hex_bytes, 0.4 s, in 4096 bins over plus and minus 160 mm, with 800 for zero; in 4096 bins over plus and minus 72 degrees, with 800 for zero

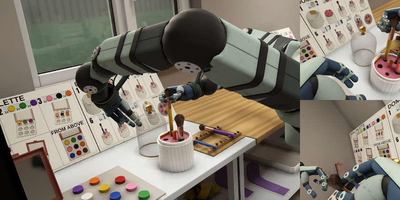R 29 251 868, -33 0 -94, -94 4 33, 8, tips 13 28 104, 20 48 105, 5 49 105, -8 36 47. L -72 267 724, 59 80 9, 42 -21 -88, 22, tips 13 -22 105, 20 -57 105, 5 -57 105, -9 -34 56. Base. Camera 469, -3 28 96, 99 12 0

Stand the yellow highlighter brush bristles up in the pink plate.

79E8037FF7FF7F2815FFF800800800800800800800800800800800800800800800800800800BB7800800800800800800800800800800800800800800800
